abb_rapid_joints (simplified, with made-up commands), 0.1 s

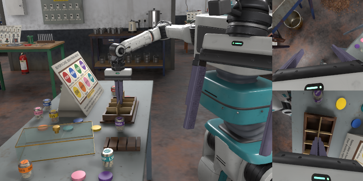R joints 78 85 -92 107 -95 77 -46, 373 -454 72, 0 0 -100, 93 -36 0, 3. L joints 114 85 -81 122 -87 110 -115, 366 424 321, 26 15 -95, 50 -87 0, 128. Torso joints 404. Base. Camera 615 782 539, -24 -92 -31, -96 27 -3
T_ROB_R: MoveAbsJ [78.3,85.3,-91.9,107.4,-95.1,77.2,-46.4], v10, fine, tool0;
T_ROB_R: g_MoveTo 2.8;
T_ROB_L: MoveAbsJ [114.3,85.5,-81.2,122.3,-86.7,109.9,-115.3], v10, fine, tool0;
T_ROB_L: g_MoveTo 128.0;
Set_torso [403.7];
Set_base [0.0,0.0,0.0];

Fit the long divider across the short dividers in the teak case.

T_ROB_R: MoveAbsJ [78.1,85.2,-92.0,107.3,-95.1,77.0,-46.3], v20, fine, tool0;
T_ROB_R: g_MoveTo 0.0;
